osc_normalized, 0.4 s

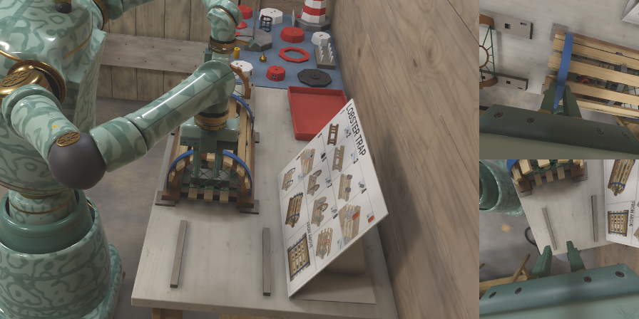R 476 -297 231, 0 0 -100, 100 0 0, 29. L 479 144 172, 0 0 -100, 0 -100 0, 15. Base. Camera 506 -1212 956, 3 80 -60, 100 3 9

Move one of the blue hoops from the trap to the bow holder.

[0.000, 0.000, 0.000, 0.000, 0.000, 0.000, 0.45, 0.003, 0.073, 0.359, 0.000, 0.000, 0.000, 0.99, 0.000, 0.000, 0.000]
